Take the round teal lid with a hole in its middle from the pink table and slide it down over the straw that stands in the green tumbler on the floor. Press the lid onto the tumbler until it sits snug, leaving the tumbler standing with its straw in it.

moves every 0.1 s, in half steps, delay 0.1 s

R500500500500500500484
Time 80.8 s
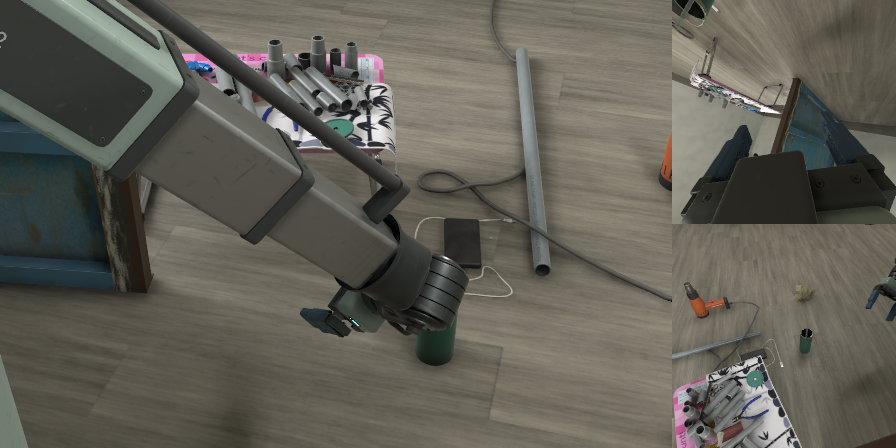C538 R498701478457557570443543430094e507650432

R501500508500498500500
R501502518498494498500
R499504538497486496500
R500504559495478495500
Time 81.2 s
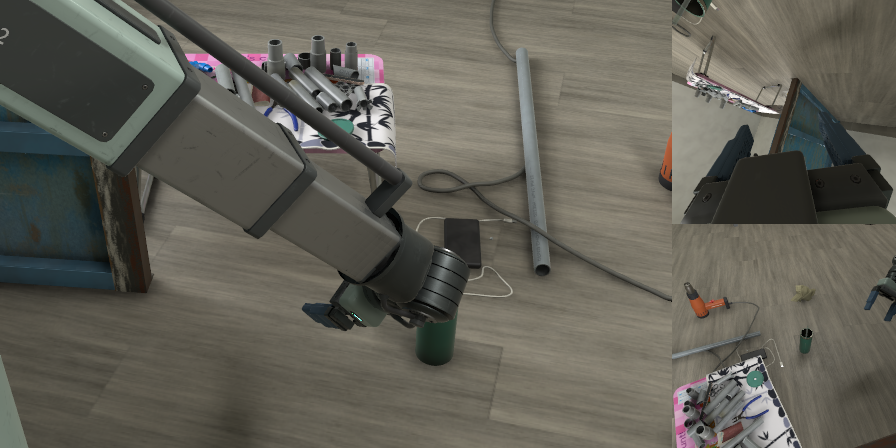C538 R498701481455558568446542427085e507650434

R501506579495472493500
R499506591495468491500
R500506601492464489500
R502506601492464489500
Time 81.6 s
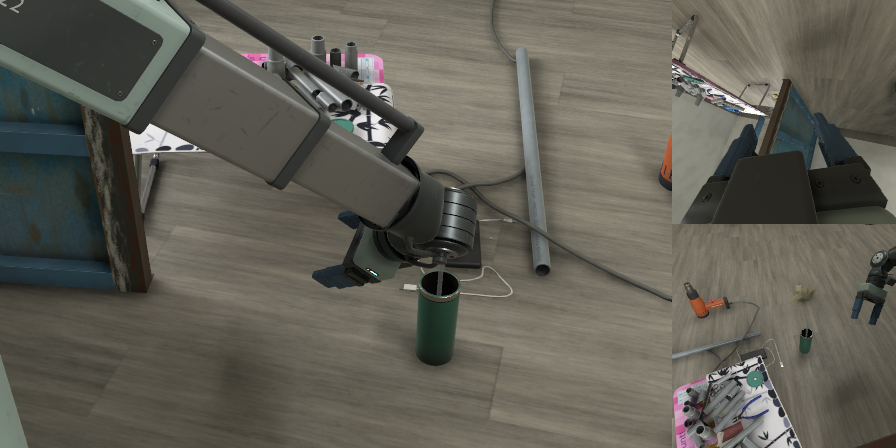C538 R498703502444565551470541414078e514649462

R502508601492466489500
R502508601492468489500
R503508603492468487500
R503506605492468487500
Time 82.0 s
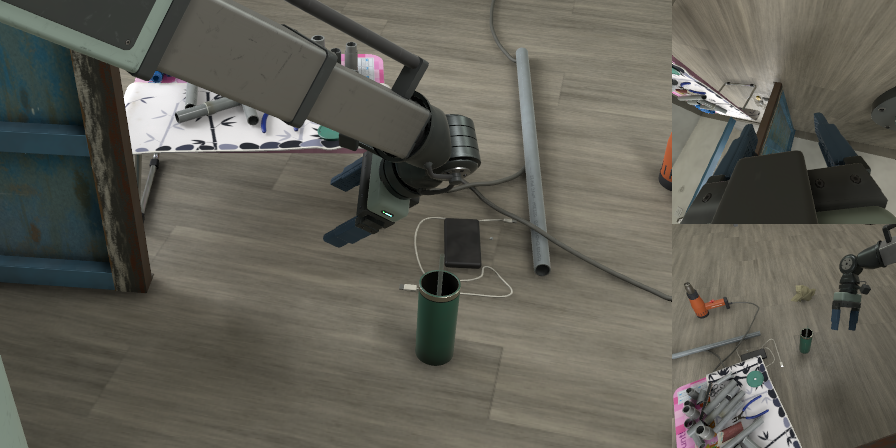C538 R498704521439572534493538408078e517648484

R503506603490468487500
R503508603490468487500
R502506601492472487500
R503506603492472487500
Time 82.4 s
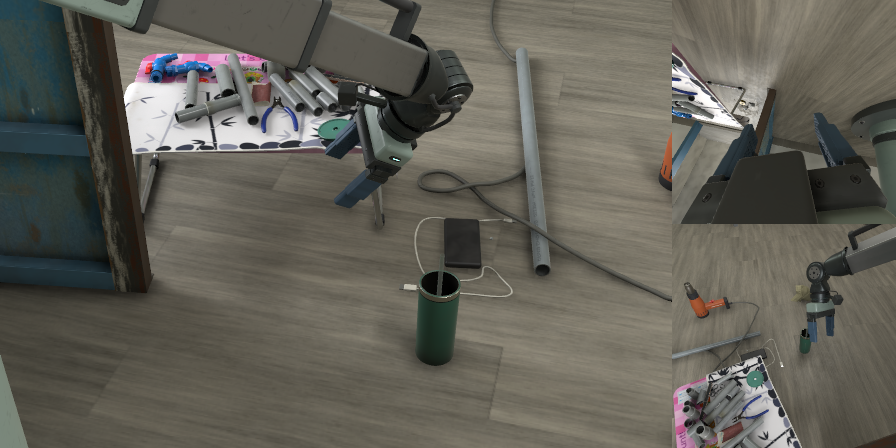C538 R498706543441580514519530407078e519647516

R502506601490472487500
R503508605490472487500
R503508603490474487500
R500510601492474485500
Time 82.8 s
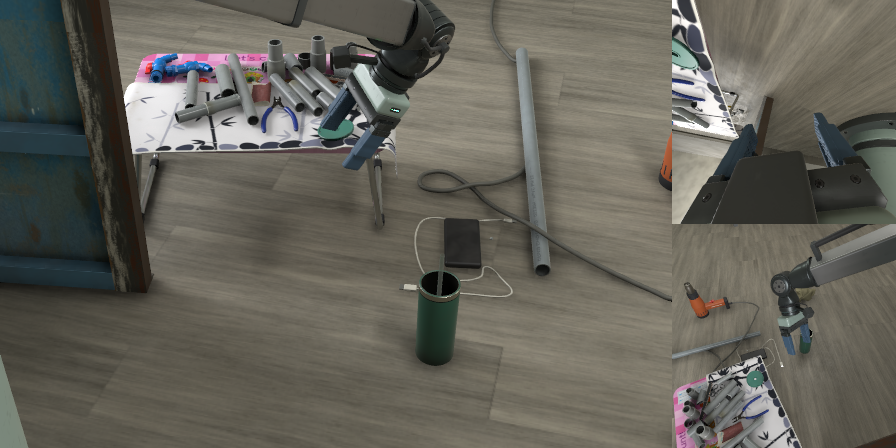C538 R499708568450586494544519412078e516646554

R500512601492474485500
R498514601490474483500
R496516602489474481500
R494516602489474479500
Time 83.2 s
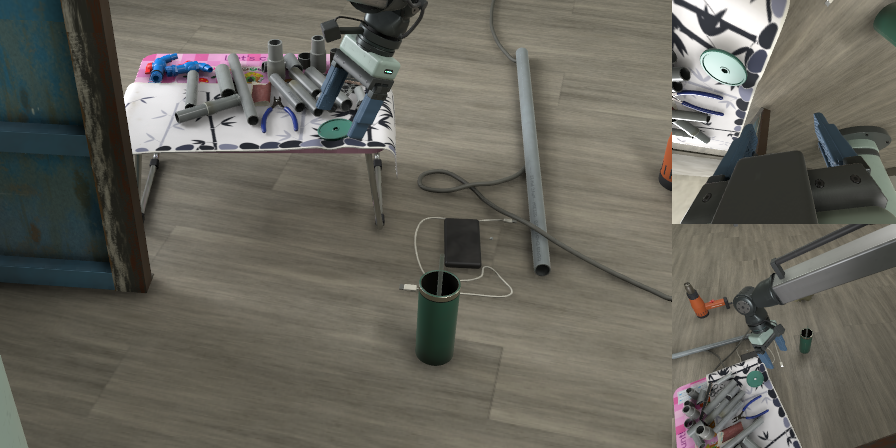C538 R499710588461590480560508420078e511647576

R496518596489476481500
R496518583490480483500
R497512563492484487500
R498506541497490490500
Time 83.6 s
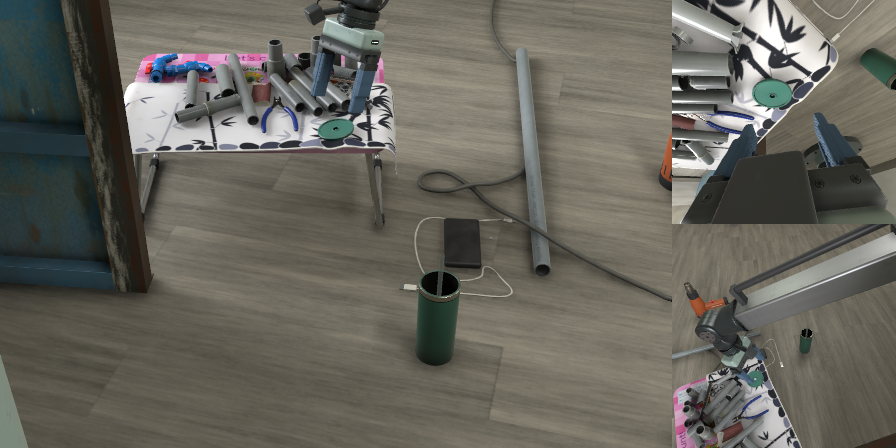C538 R498714607478592468572493431078e502649603

R499504522499494494500
hold
hold
R500500500
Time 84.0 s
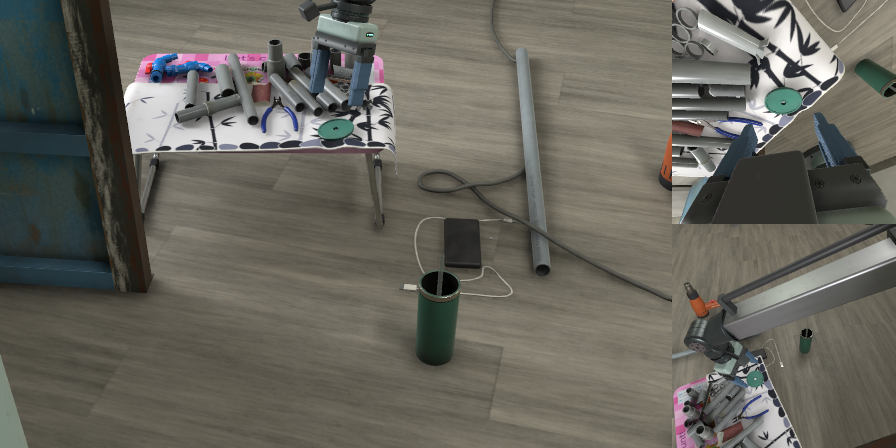C538 R497714611483592466575490434078e499650610

hold
R500500500500500500460
R500504500500500500460
R500508500500500500460
R502514500502496502460
R504518499505492503460
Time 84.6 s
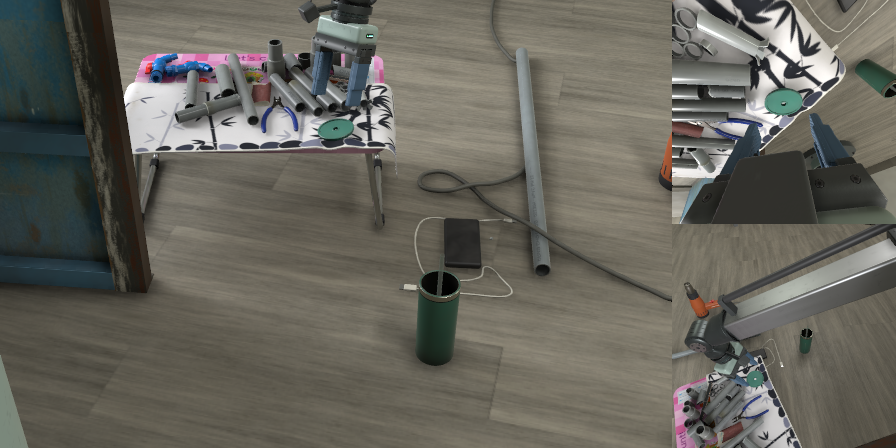C538 R497716611483593466575490434058e499652610

R504524499507486503460
R504526499507484505460
R504526499507484505464
R504524499507484505500
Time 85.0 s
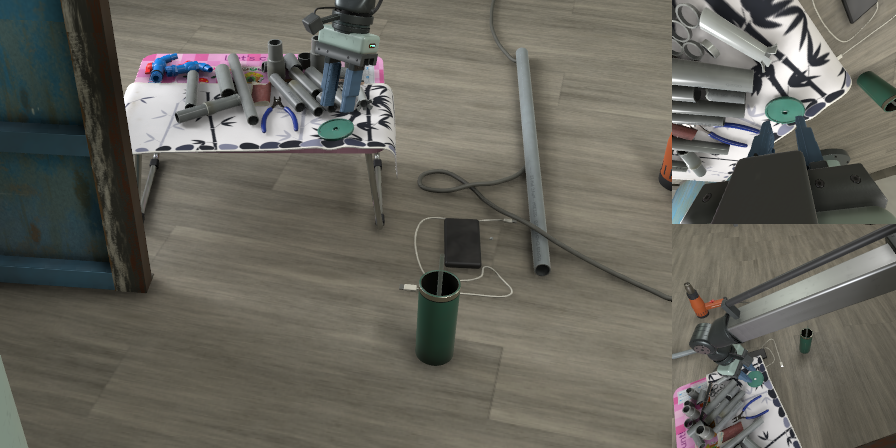C538 R498721611483593469581496442022e500656608

R502520500507488503500
R502518500504492501500
R502514500502496502500
R502512500
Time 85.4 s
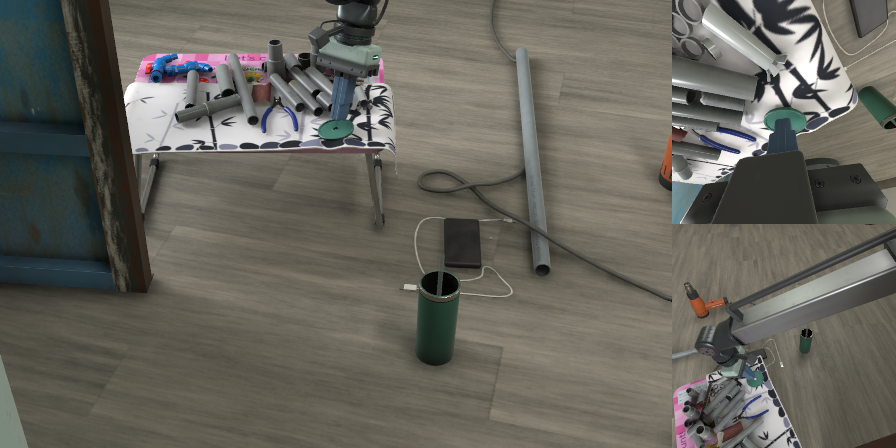C538 R499725611483594471586499448000e500659607

R500508500
R500508500
R500506500
R500506500
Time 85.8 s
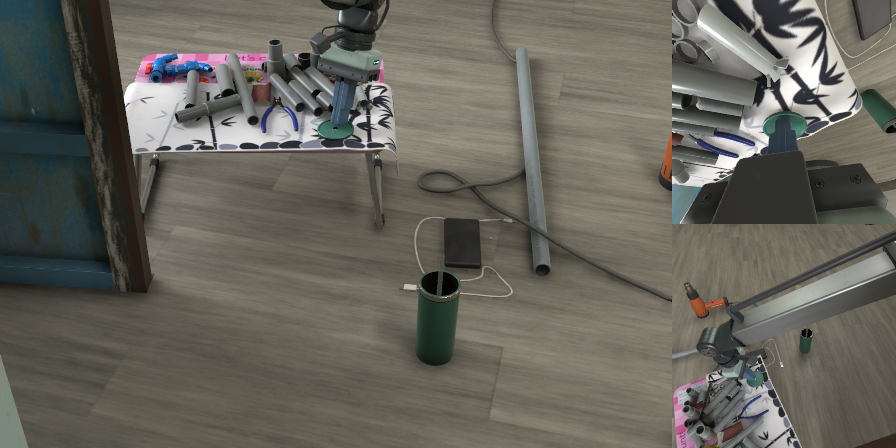C538 R499727611483594471586500449000e500661607

R500504500
R500504500502498500500
R502502502
R505502503502500498500
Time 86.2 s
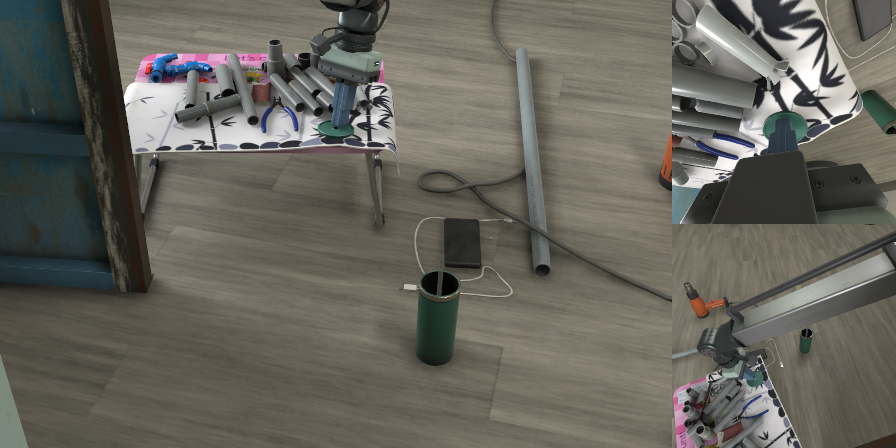C538 R499727611483594472586500449000e500661607

R505502505
R505502503502500500500
R502502502502500500500
hold
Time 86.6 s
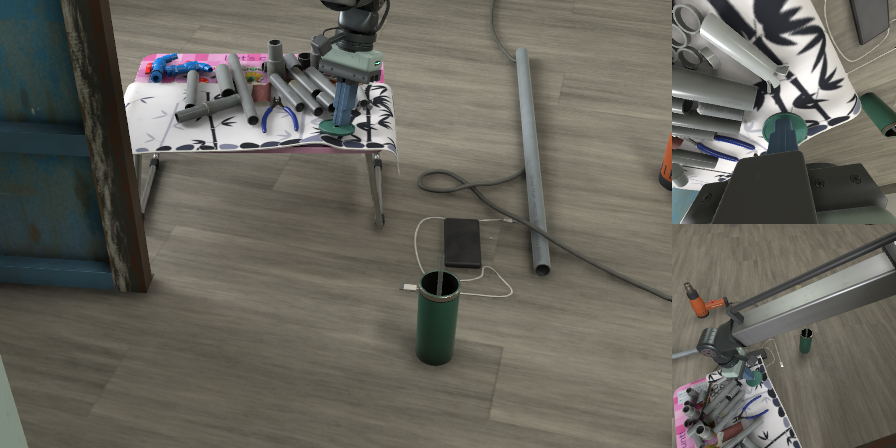C538 R500727612484595473586500449000e500661607

hold
hold
hold
hold
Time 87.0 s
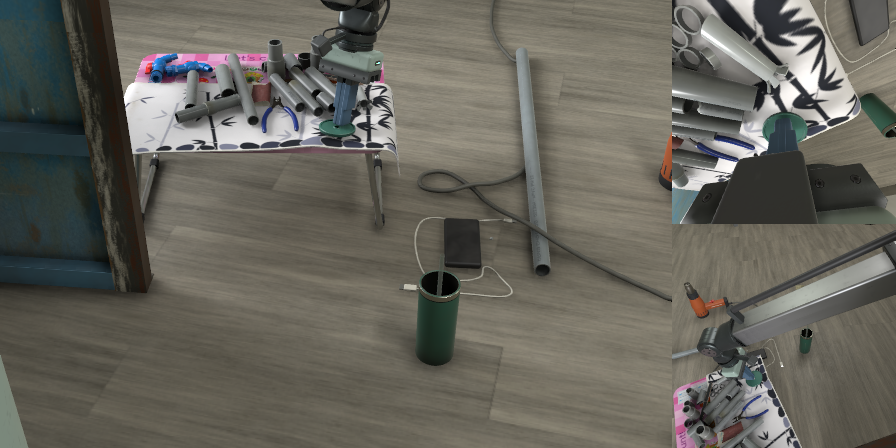C538 R500727612484595473586500449000e500661607

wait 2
R502502502
R505504505502500500500
R507504509506500497500
R512504510505500495500
R512504512505500495500
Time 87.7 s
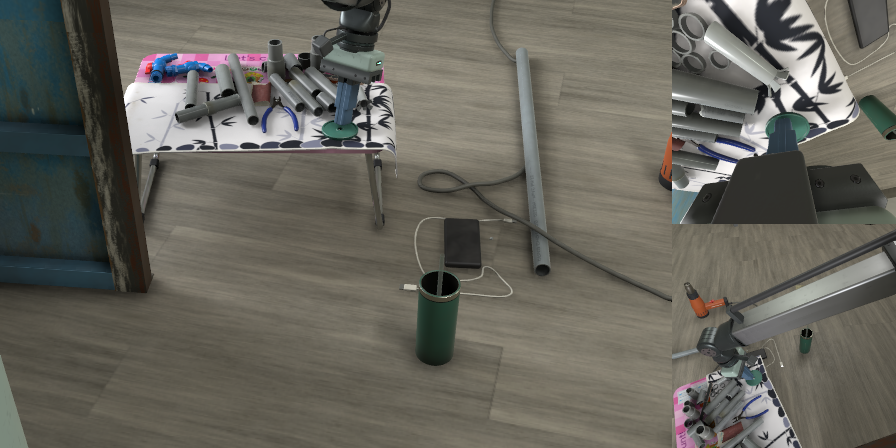C538 R501728613485596475586500449000e501661607

R514502512507500495500
R512502510508500497500
R509502509506500497500
R507500507
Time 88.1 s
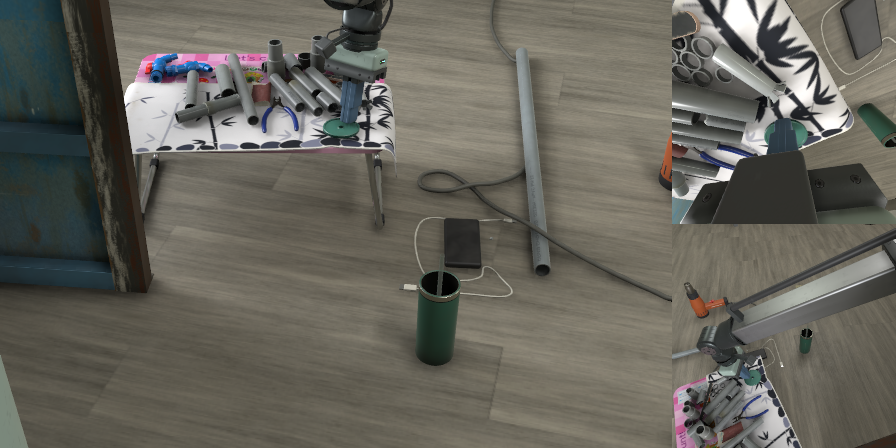C538 R503728615488597479586500449000e501660607

R505500503502500498500
hold
hold
hold
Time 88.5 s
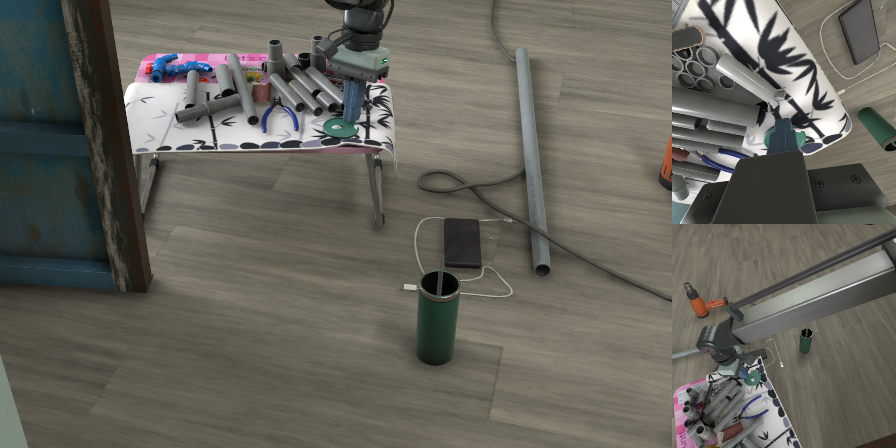C538 R504728616489598481586500449000e502660607

hold
hold
hold
hold
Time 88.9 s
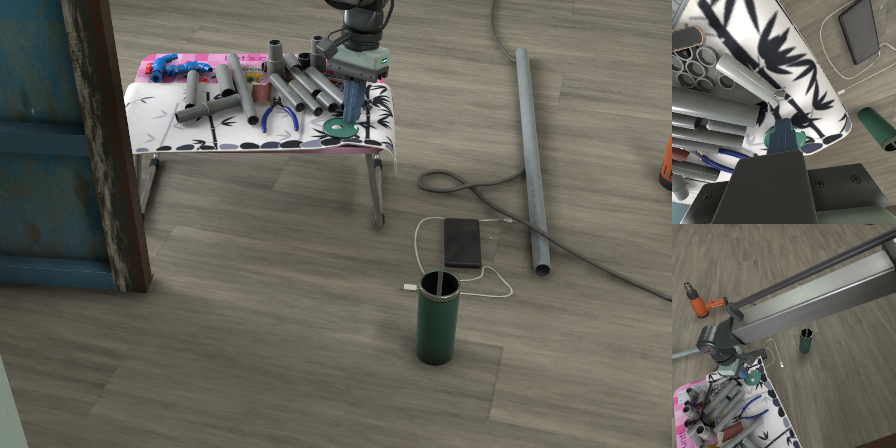C538 R504728616489598481586500449000e502660607

hold
hold
R500494498500502500500
R499486496498504500540
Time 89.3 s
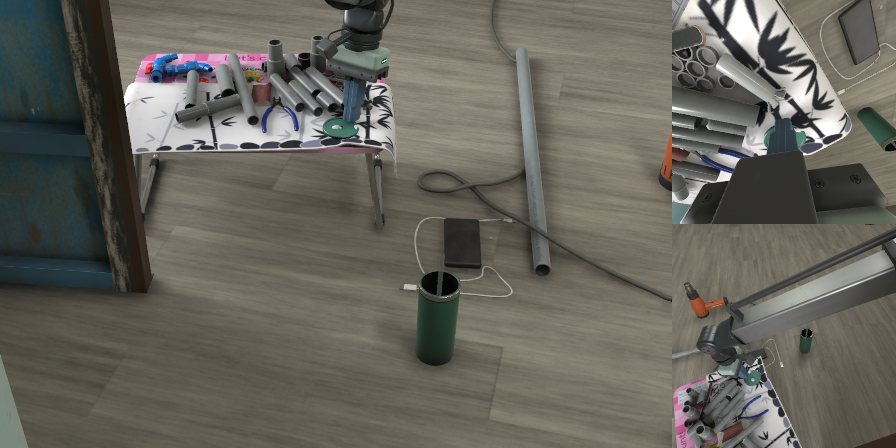C538 R504728616489598481586500449000e502660607

R501478490493508497540
R499476482489514494540
R498478474485520492540
R497482468481524493540
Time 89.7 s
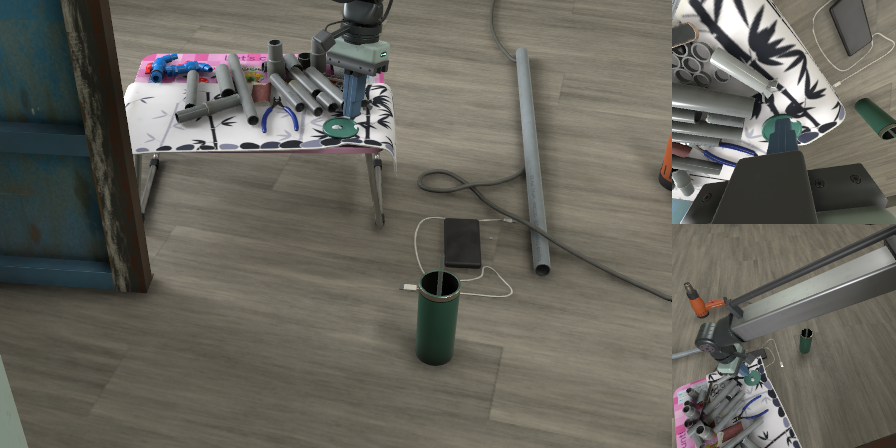C538 R504724614490597477583495444000e501657607

R499486466478526491540
R499490466478526491540
R499492468478526491540
R499494468480526491540
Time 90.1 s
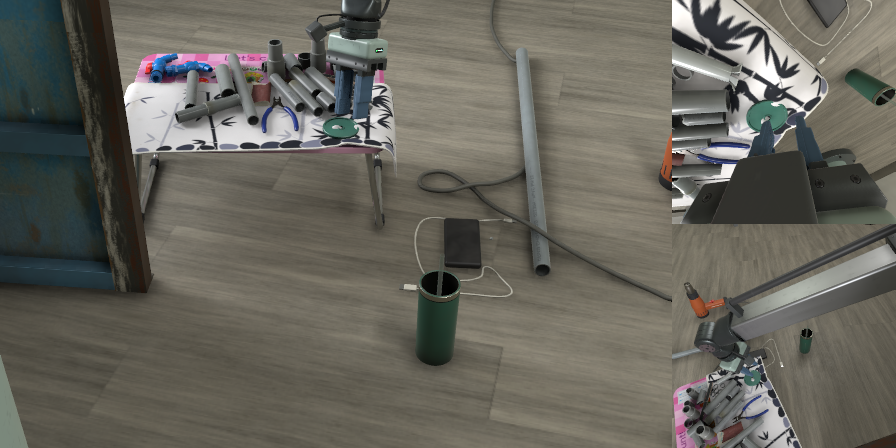C538 R504720606491593464568479430040e500656607

R500496472483524492534
R501498476485518494500
R500498486492510497500
hold
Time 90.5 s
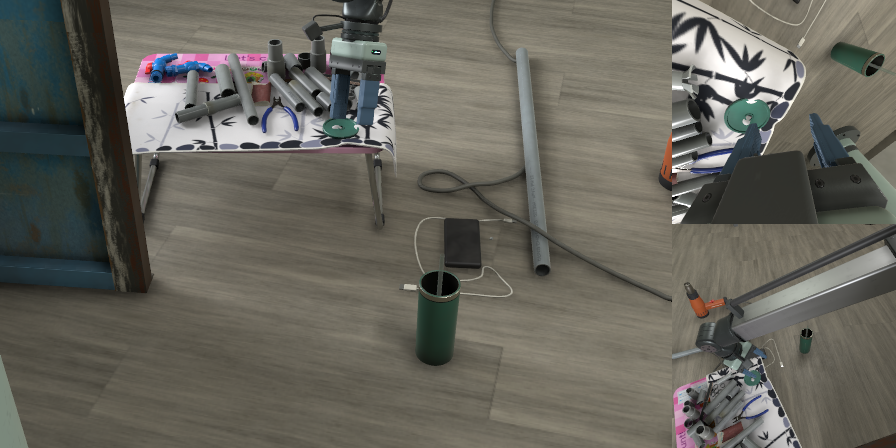C538 R504720601490589455556468424071e501657607

hold
hold
R500506500
R500512498498500500500
R500514498
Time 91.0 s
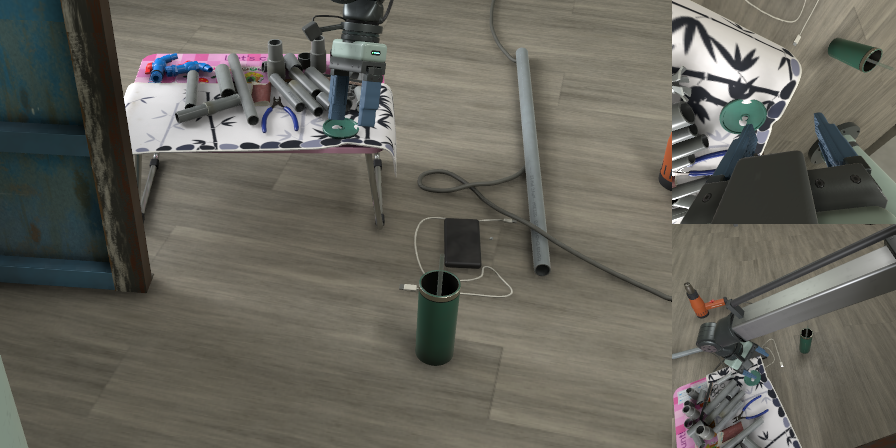C538 R504720600489588454555467423078e501658606

R500512500
R500510502
R500508502
R500506500
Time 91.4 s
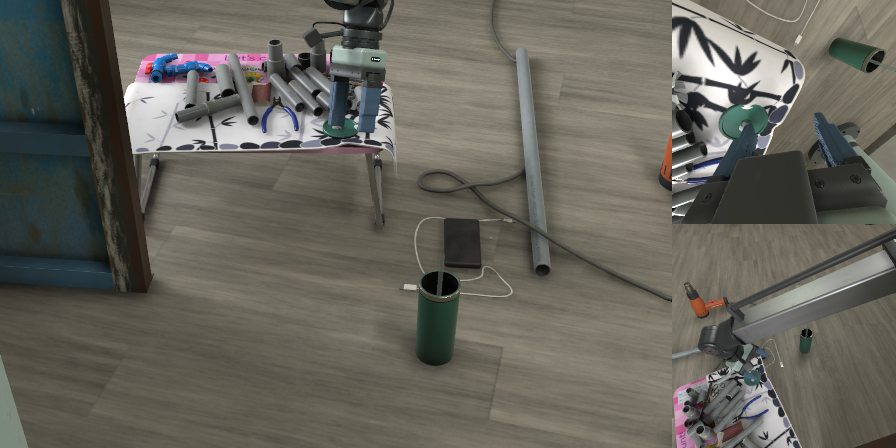C538 R504723600489588453555466424078e501661607

hold
R500502500
R502502502502500500500
R503502506504500499500
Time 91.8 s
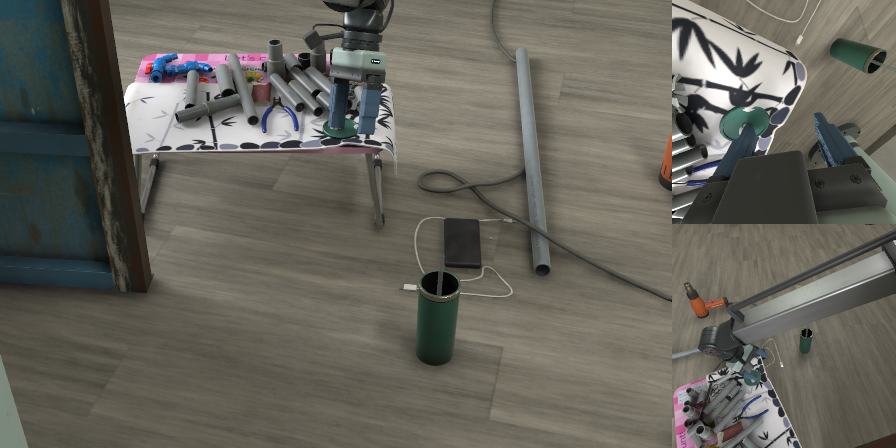C538 R504724600489588454555466423078e501661607

R505502507504500499500
R505502507504498497500
R507502505
R505502503502500500500
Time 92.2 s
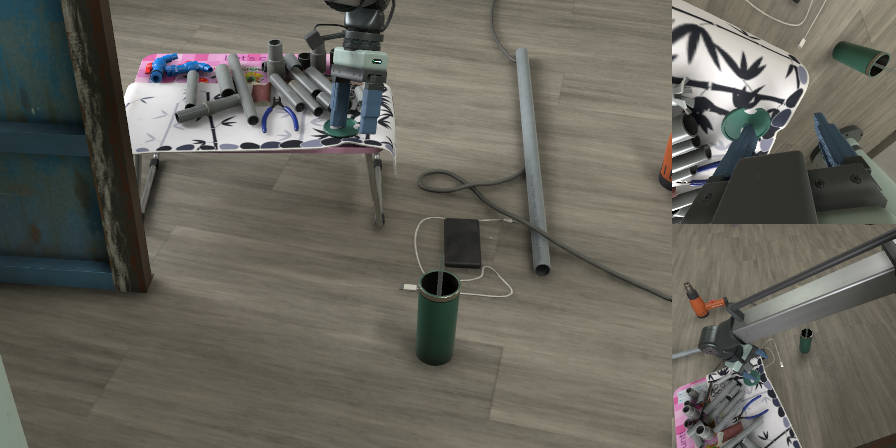C538 R505724601490589456555468423078e502661607

hold
hold
hold
hold
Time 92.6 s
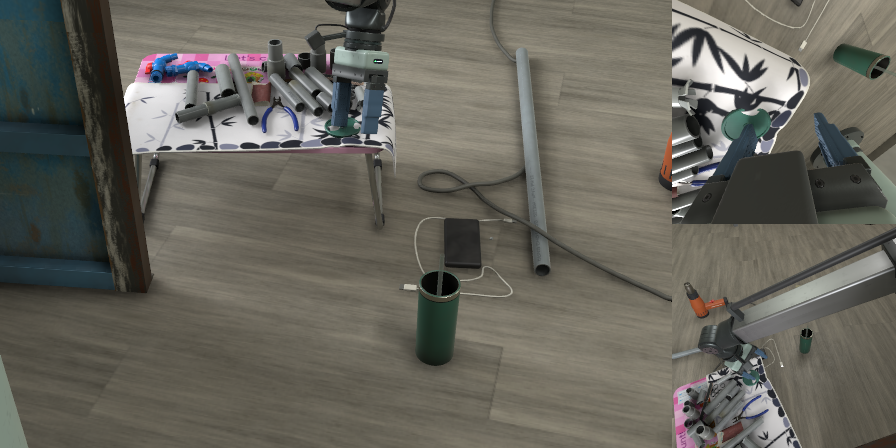C538 R505724602490589456556469423078e502661607

hold
hold
hold
hold
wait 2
